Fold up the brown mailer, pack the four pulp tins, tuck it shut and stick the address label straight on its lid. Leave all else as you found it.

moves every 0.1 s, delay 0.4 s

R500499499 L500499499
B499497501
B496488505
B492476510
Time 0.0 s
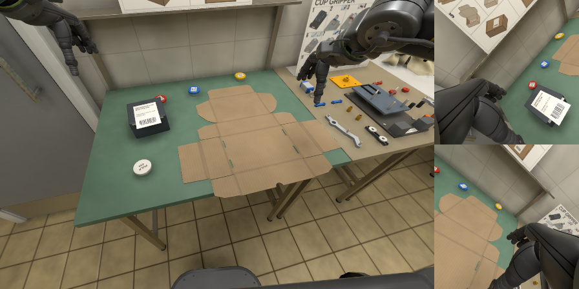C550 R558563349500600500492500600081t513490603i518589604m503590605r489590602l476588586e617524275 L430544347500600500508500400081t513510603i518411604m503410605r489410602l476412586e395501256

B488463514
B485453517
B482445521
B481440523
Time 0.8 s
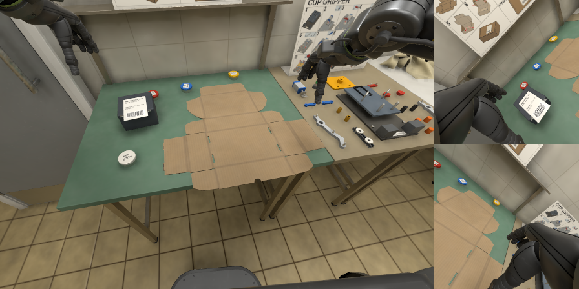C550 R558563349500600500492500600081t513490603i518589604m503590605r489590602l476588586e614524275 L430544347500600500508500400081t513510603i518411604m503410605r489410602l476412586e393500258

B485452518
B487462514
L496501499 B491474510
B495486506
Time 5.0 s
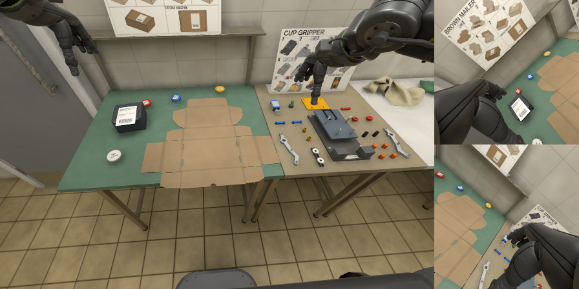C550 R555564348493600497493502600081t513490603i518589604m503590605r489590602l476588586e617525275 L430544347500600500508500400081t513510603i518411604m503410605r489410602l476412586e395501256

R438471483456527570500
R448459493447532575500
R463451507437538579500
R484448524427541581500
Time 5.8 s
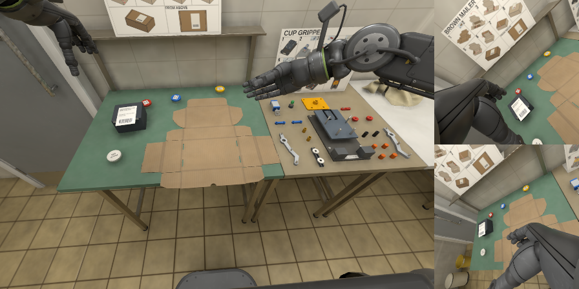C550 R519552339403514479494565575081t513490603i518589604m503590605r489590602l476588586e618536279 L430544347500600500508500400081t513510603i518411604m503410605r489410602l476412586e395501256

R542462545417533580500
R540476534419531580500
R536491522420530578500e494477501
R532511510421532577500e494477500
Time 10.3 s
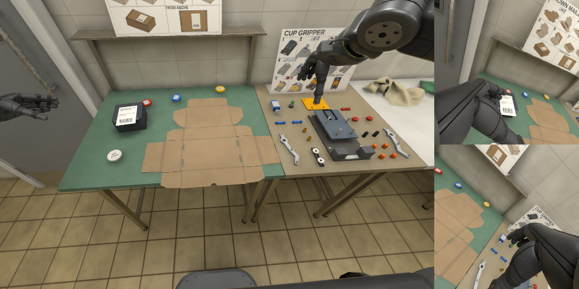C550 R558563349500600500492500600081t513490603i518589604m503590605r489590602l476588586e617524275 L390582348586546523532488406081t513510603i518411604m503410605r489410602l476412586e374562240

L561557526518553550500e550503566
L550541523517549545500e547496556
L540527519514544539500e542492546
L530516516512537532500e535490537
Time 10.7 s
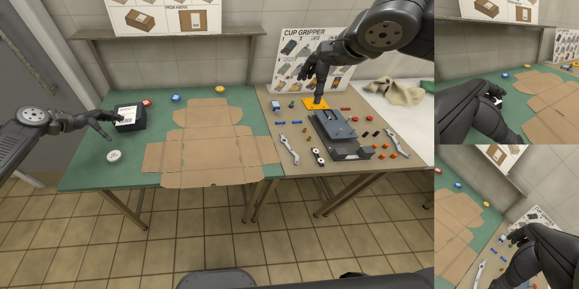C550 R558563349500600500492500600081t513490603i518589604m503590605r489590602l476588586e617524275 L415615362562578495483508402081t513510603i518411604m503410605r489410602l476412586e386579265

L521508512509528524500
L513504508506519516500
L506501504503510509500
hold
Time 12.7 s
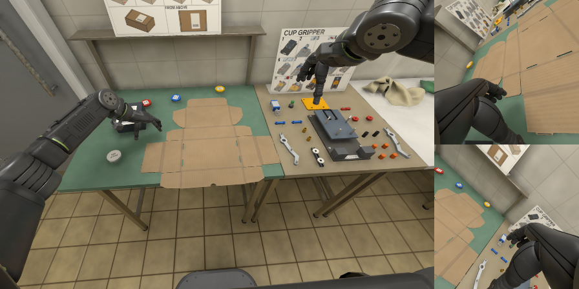C550 R558565350500600499489501599081t513492604i518586605m503587605r490587602l476587587e617525275 L433631373494600496418493442081t513508604i518414605m503413605r490413602l476413587e407577290

R495562529499477500500t500502500i500498500m500498500r500498500l501498501 Lt500498500i500502500m500502500r500502500l501502501
R495562529500477500500t500509500i500496500m500497500 Lt500491500i500504500m500503500l501502501
R495562529500477500500t500497500i500501500 Lt500503500i500499500
R496562529500477499500
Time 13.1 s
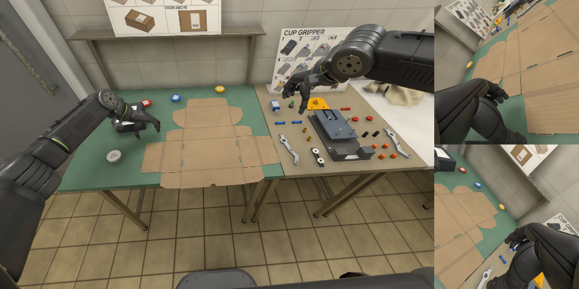C550 R557583358502600497466503594066t513500604i518578605m503580605r490578602l476581590e615530281 L433631373494600496418493443066t513500604i518422605m503421605r490422602l476419589e407577290

R496562529500477499500e472539532 Li500498500
R495562529500477499500i500501500e466545533 Le503501502
R495562530500477499500l500499500e460549532
R495559528500478500500
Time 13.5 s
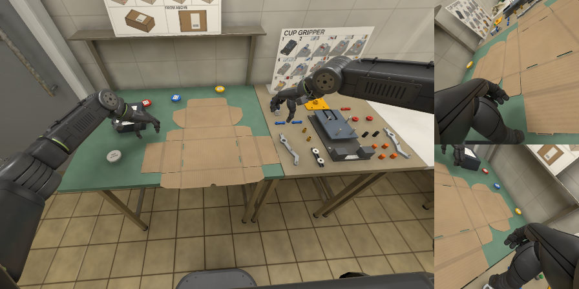C550 R555603368503600496444505583057t513506605i518575605m503576605r490577602l477579590e610538290 L433631373494600496418493442057t513494605i518425606m503424605r490423602l477422591e407577290

R496544519500484500500
R497525510
R498510502501496500500l500499501
hold
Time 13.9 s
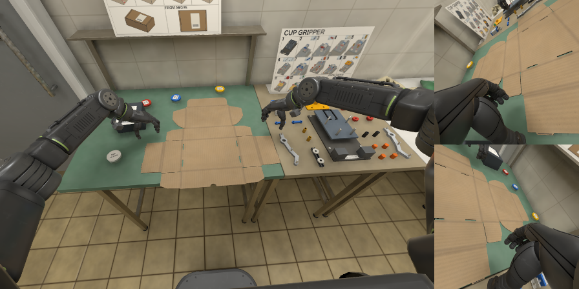C550 R554622378506600495425508566061t513503605i518576606m503576605r490577602l477578591e600550300 L433631373494600496419493442061t513497605i518424606m503424605r490423602l477422591e407577290

Rl500499500
R499499499l500501500
R500501500 L500502499
R500513499 L500514498
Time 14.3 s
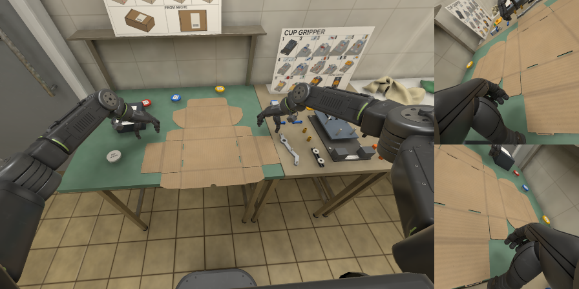C550 R553631381506600495419507558061t513503605i518576606m503576605r490577602l477578591e592560305 L433631372494600496418493443061t513497605i518424606m503424605r490423602l477422591e407577289

R500527498 L500527498
R500533498 L501533498
R500531496 L501531496
R500520485500497500500 L500521485
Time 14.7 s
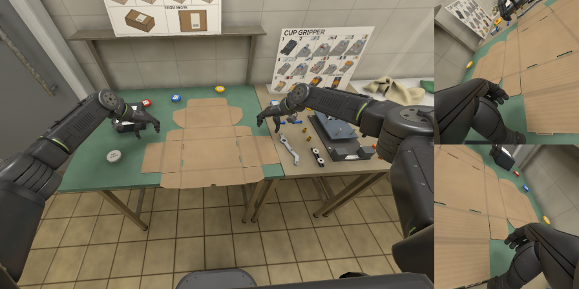C550 R553631382506600496418507557061t513503605i518576606m503576605r490577602l477577591e592560305 L433631373494600496418493442061t513497605i518424606m503424605r490423602l477422591e407577289

R500510472500494500500 L499510473501501500500
R500502461501491500500e528492485 L498502462
R500502455500490500500e530490482 L498502456
R500502455500490500500e527490483 L498501455499501500500e466500467
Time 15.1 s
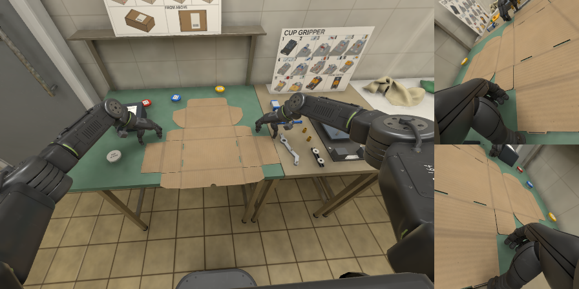C550 R553641381506600496418507557061t513503605i518576606m503576605r490577602l477577591e589566305 L433641372495600495418493443061t513497605i518424606m503424605r490423602l477422591e410581290

R500501457499491500500 L498501456i500501500
R500501464498493500500 L499501464
R500501474 L500501474
R500501484i501499500 L500501485
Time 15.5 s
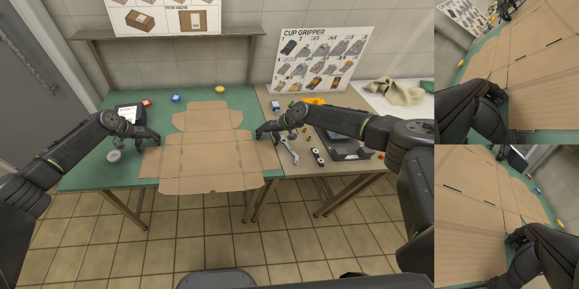C550 R553642371506600498414506550062t513503605i517577605m503577605r490577602l477577591e597565302 L432642362495600497418494443061t513497605i517423605m503423605r490423602l477422591e402584282

hold
Ri501499500m501500501 Li501501500
hold
Ri500499500
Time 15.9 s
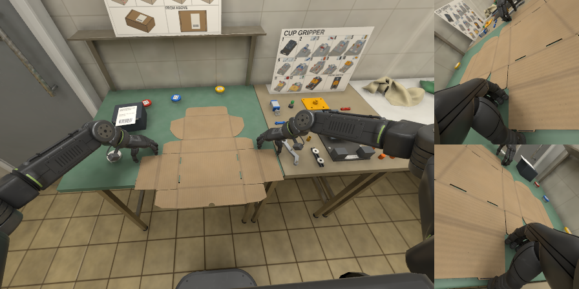C550 R553642361506600498410506544062t513503605i517577605m503577605r490577602l477577591e604562297 L432642352495600497418494443061t513497605i517423605m503423605r490423602l477422591e393583273

Lm501501501
R500499499i499500500 L501500498i500501500r500501500
R501486507499501500500 L506491497
R501472515497502502500t500499500i500501500r500501500l500502499 L512483494500501500500t500498500i500502500m501503500r500503500l500502501
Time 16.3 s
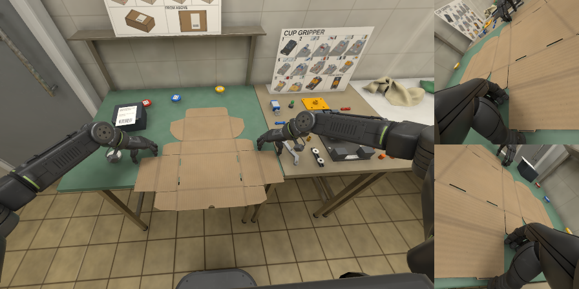C550 R553642360506600497410506544061t513503605i518576605m503577605r490577602l477577591e605562296 L432642351495600497418494443061t513497605i518424605m503423605r490423602l477422591e392583272

R501467515494506505500i500501500m500501500 L523482485501500499500t500493500i499504500m500502500r500502500
R501472509490511509500t500498500i500502500 L533487475502500498500t501483499i499509500m500504499r500503500l500504501
R500479503487514511500r500501500 L540495467502500497500t500499500i500502500m500502500l500502501
R501483501485516513500t500498500m500501500r500501500l499503499 L543498465502500496500t500496500i500503500m500503500r500504500l500503500
R501485500485516513500i500501500 L544500464502500495500t499505500i500499500m500502500r500503500l499501500
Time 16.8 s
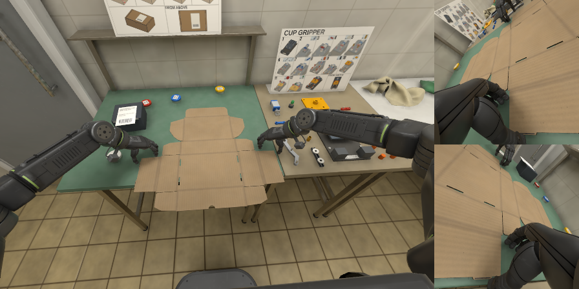C550 R553639362505600496411506544062t513503605i517576605m504577606r490577602l477577591e604561296 L434640350495600496418494444060t513497605i518425605m504424606r490424602l477422591e392582271

R501486500485516514500t500498500i500501500m500502500r500502500l499503499 L544501464502500495500t499500500i500502500m500503500l500502500
R501486500485516513500t500499500i500501500l500502499e500501499 L544501463502500495500t500498500m500501500r500502500l500502500
R500486499485516514500t500499500i500502500r500502500l500502499e500501500 L544501463503500496500t501490499i500505500m500502500r500504500l500504500
R500486499485516513500i500501500 L544501463503501496500t500498500i500502500m500504500
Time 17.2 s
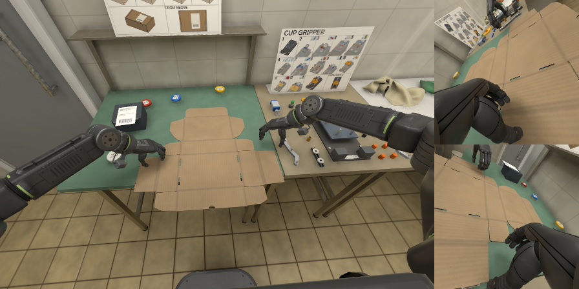C550 R553631364494598484417503555065t513501605i517578605m504578606r489578602l477577591e604560297 L445637342497600499418497443048t513490605i518430605m504428605r490427602l477426592e389582267

R500487499485516513500t500499500i500502500m500501500r500501500 L544501463503501496500t500490499i500506500r500504500l500504500
R501487499485516513500t500499500i500501500 L543501464502500496500t499502500i500501500m500502500r500502500l500501500
R501487498485516514500t500498500i500501500m500502500r500501500l500503499 L544501464502500495500t500501500m500502500r500504500l500504500
R501487498485517514500t500499500r500501500e505510494 L544501464502500495500t500495499i500504499m500503499
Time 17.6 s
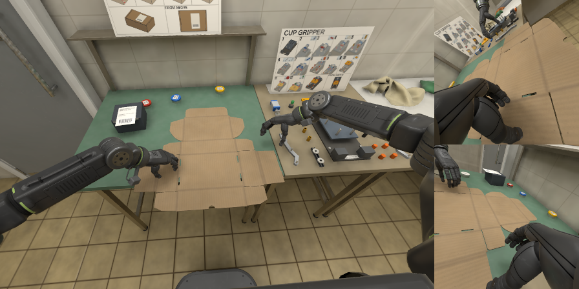C550 R553627364476592471427502568068t512499605i518579605m504579606r489580602l477579590e605561296 L458638331502600501418502443044t513487605i518432605m504430605r490431602l477429592e388585264

R501487498485517514500t500499500i500501500m500502500r500502500e506511492 L544501463502500496500t500499500i500503500m500502500r500502500l500501500
R501487498485516513500t500499500e506513490 L544500463503500496500i500501500r500503500l500502500
R501488498485516513500i500502500r500502500l500501499e506513490 L541500465503500496500t501489498i500506499m500504500r500502500l500502500
R500488497485516513500t500499500i500501500e507512489 L530500475t500501500i500501500m500502500l500502500
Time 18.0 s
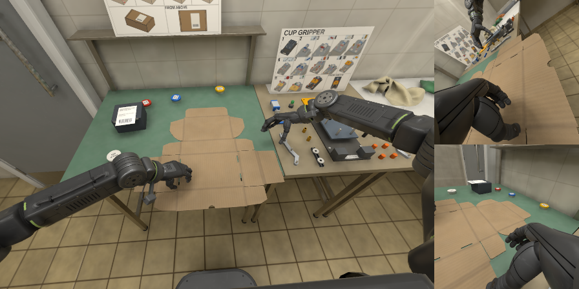C550 R552622363457582462439505579070t512498605i518581605m504580606r489581602l477580590e606561295 L472638320505600504418507444037t512484604i517436605m504433605r490434602l477433592e391590262

R500488497485516513500t500499500i500501500m500501500e507511489 L517500485t500496500i500503500
R499491499485516513500l500500501e505513490 Lt499506501i500498500m500501500
R497495502485516514500m500501499r500501500e502515491 Lt500504501i500498500
R495498505485517514500e500516493
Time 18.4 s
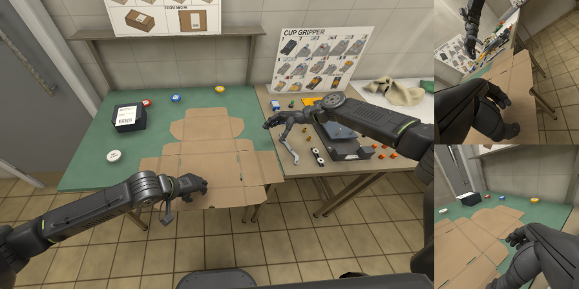C550 R552618363439568459453511588073t512496605i518582605m504582606r489583602l477582589e608565292 L486639309510599507418512444030t513480604i517439605m504436605r490438602l477436592e396598260

R495500506485517514500t500499500i500501500m500501500l500501500e498519494
R494501506485516513500l500502499e497520494
R494501505486516513500m500501500e498519493
R494501505485516513500e498519492
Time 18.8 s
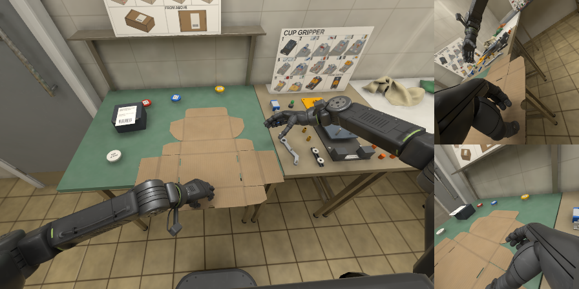C550 R551615363422549462469522592075t512495604i518583605m504583605r489584602l477582589e610570288 L491639306511599508418514444029t512481604i517440605m504439605r490438602l477436592e398601259

R494501505485517514500m500501500r500501500e499517492 L499501499
R494501505485517514500e498517492 L499510499
R494501505485517514500t500499500i500501500l499503499e499515492 L499521499
R494501505486516513500e498516491 L500529499
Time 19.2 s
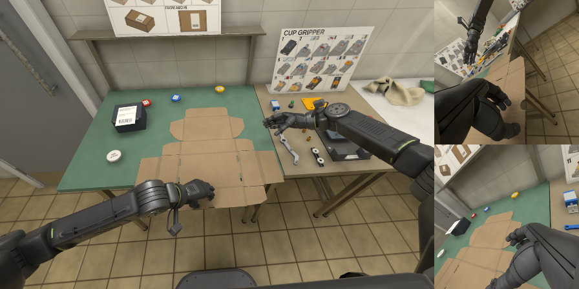C550 R549614366411533469480532593077t512494604i518584605m504584605r489584602l477583588e609574287 L491639306511599508418514444031t513482605i517439605m504439605r490438602l477436592e398601259

R493502506486515513500e497514493 L500531499
R490509514488513510500 L500523499
R485517524491510508500 L499514498
R481525535 L499506499
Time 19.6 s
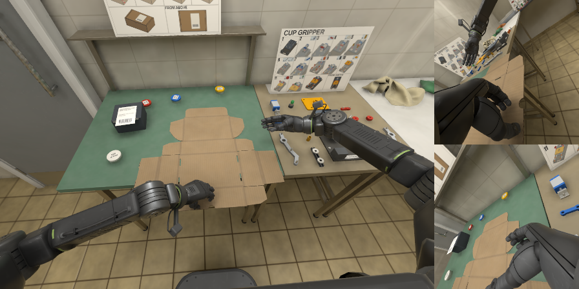C550 R547614368403515482491545589078t512494604i518585605m504585605r489585602l477583588e609579284 L491641306511599508418514444031t513482605i517439605m504439605r490438602l477436592e398601259

R476529540
R470524532
R465515519
R461506507 Lr499500500
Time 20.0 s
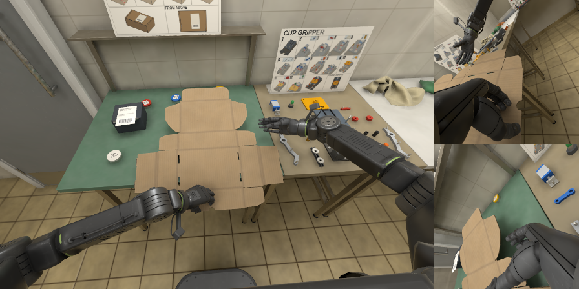C550 R545616373400502495497556583080t512493604i518585605m504585605r489585602l476585587e606584284 L491649306511599508418514444031t513482605i517439605m504439605r490439602l477436592e399604257

R461501502
R460500500
R462500500t500503500i500497500m500498500r500498500 L500498499t500501500i500499500m500499500r500499500l500499500
R472500501t500508502i500496501l500498501 L499489500499500501500r500499500
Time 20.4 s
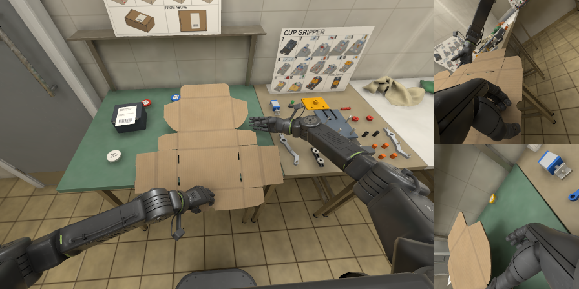C550 R537624383400499497497558582080t512493604i518585605m504585605r489585602l476585587e592589293 L491650306511599508418514444031t513482605i517439605m504439605r490439602l477436592e400604256

R483500501t500502500i500498500r500499500l501500500 L498478499499499501500t500502500i500498500m500498500r500498500l500498500
Rt500502500i500499500r500497500l500497502 L498470499499499502500t500502500r500497500
R498500500t501513501i500493501m500496500r500495500l500495502 L498467502499498503500t500501500i500500501m499500500r500499500l501500500e497489515
R499500500t501530500i500485502m500492500 L497474519499496505500l500501500
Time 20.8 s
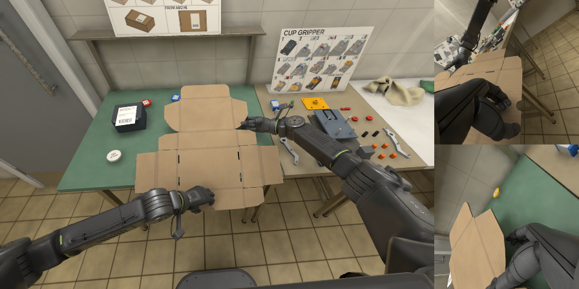C550 R524625384400500498498558582078t512494605i518585605m504585605r489585602l476585587e587591296 L491649306511599508418514444031t513482605i517439605m504439605r489438602l477436592e400604257

Rt502535497i499482501m500491500 L495483540501493508500t500499500i500501500m500501500r500502500
R499500500t502536493i499481500m500491500 L494491556502491509500
R499500501t502525492i500486499m500493500l501498501 L493495563502490510500i500501500m500501501r500502500l500501500
Rt500506498i500496499m500496500r500498500 L493497562503490510500t500499500i500501500m500501500
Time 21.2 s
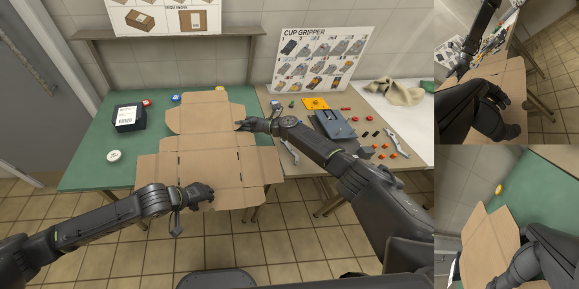C550 R520625384400500498498558582070t513500605i518581606m504583605r489581602l476582589e585591296 L490642306509599507419512443034t512484605i518437605m504437605r489436602l477435592e399602259

R500500500t499488503i501499499m500491500r500488500l500489502 L494500557503491510500m500501500
R500500500t498473504i501506499m500495500l499492501 L495510540503493507500
Rt498470503i501511499m500501500r500495500l500496501 L497518522
Rt499478501i500512499 L498518508501498502500
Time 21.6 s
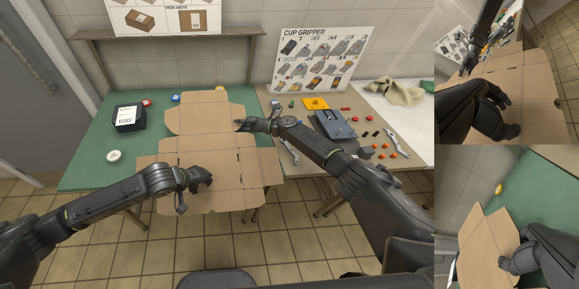C550 R520625385400500498498558582013t515540601i517560607m504572605r489579602l476579590e584591297 L488638320500600508423505437033t513483605i517438605m503438605r489438602l477436592e403600268

R499499499i500508499
Ri500504499 Li500497501
Ri501500499 Li500496501
Li500495502
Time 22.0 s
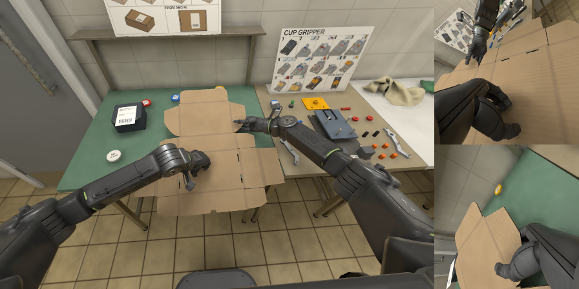C550 R520626385400500498498558582033t513520605i518565606m504566606r489568602l476570592e583591297 L486640335491599510428500431030t513483605i518441605m504440605r489438602l477436592e409599275

Ri501496500 Li500494502
Ri501495501 Li499493502
Ri501494501
Ri501494501 Li499492502
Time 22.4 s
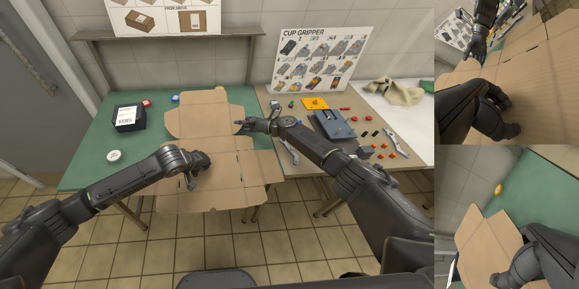C550 R520626386400500498498558582051t513509604i517575605m504570605r489570602l477572592e583592298 L486641337491599510428501430029t513483605i518442604m504439605r489438602l477436592e410600276

Ri501494500
Ri501494500 Li499491502
hold
Ri501495500 Li500490502
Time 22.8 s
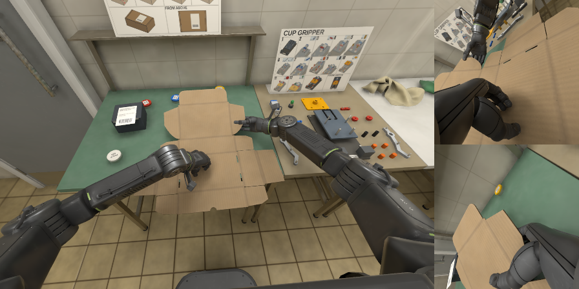C550 R520626386400500498498558582051t513509604i517573605m504570605r489570602l477572592e583592298 L486641336491599510428501430029t512482605i518442605m504439605r489438602l477436592e410600276

L498507500
R499497496502500500500t500502500i500497500m500499500r500497500l500498500 Li500490501
R498490482509499498500t500507500i499496500m500498500r500494500l500494500e522501487 Li500489501
R498483468516498497500t501513499i499493500m500496499e536502476
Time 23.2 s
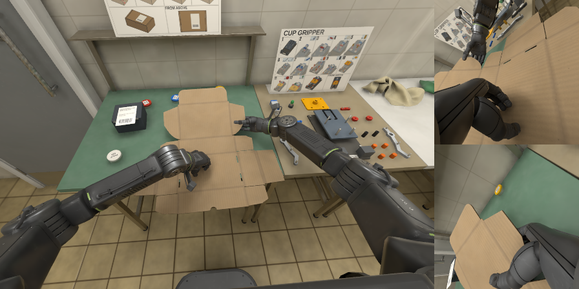C550 R520626386400500498498558582049t513509604i518571605m504570605r489570602l477572592e583592298 L486641336491599510428501430029t512482605i517441605m504439605r489438602l477436592e410600276

R498479458522496496500t501520497i499488499m500495499 Li499488501
R498480455524495496500t500497500i500497500m500499500r500502500l500503499 Li499487501
R499484458524494496500i500498500
R500489462524492497500 Li500487501
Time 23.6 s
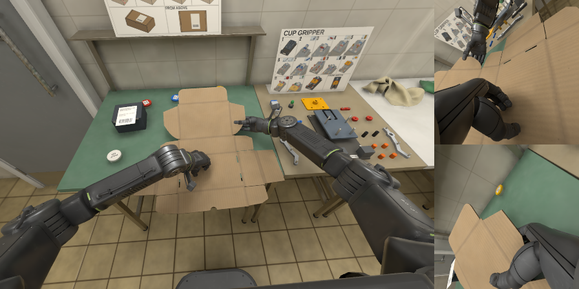C550 R520625385400500498498556583047t513510604i518571605m504569606r489568602l477569592e585592297 L486641336491599510428501430029t512482605i518442605m504439605r489438602l477436592e410600276

R501493464524491497500 Li500486501
R502495464524491497500m499500500 Lt501501500
R502497462524491496500i500497500
R503500460524492495500t500497500i499499500m499502500r500503500l500502500 Li500486501
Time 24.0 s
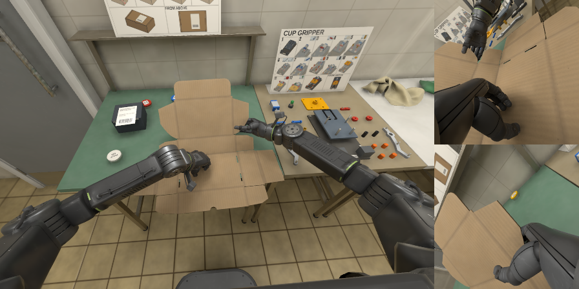C550 R520619372400506495497534594039t513517604i518569605m504567605r489567602l477568592e596593287 L486642336491599510428501430029t512482604i517441605m504439605r489438602l477436592e410600276

R503504457523495493500
R503506460520498492500t500496500i499502500m500503499r500504499l500504500e513508466
R501504477513501493500t500496500i500503500m500503499r500504499l501501501 Lt501502500
R499501496505503495500i500503500m500503499l500503500 Li500486501
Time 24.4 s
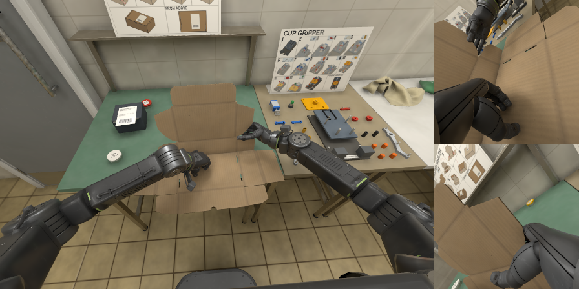C550 R520617361401512488490509599045t513511604i518569605m503569605r489568602l477570591e600599278 L486642337491599510428501430030t512482604i517440605m504439605r489438602l477436592e410600276

R497498512499504496500t500496500i500505500m500505500r500504500
R496497518496504497500t500496500i500505500m501503500r500502500l500502500 Li501485501
R496497520495504497500t500495500i500507500m501504501r500504500l500503499 Li501485502
R496499521494505496500m500501501r500501500l500503499 Lt500501501
